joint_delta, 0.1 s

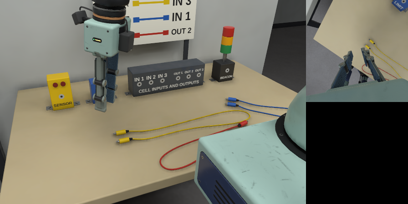R joints -27 23 3 122 4 28 -25, 403 230 969, 9 11 -99, 79 -62 0, 34. Torso joints 421. Base. Camera -132 315 1250, 82 -31 -48, -36 -93 0

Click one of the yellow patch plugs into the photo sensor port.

R660566599475512460244498 B500500500
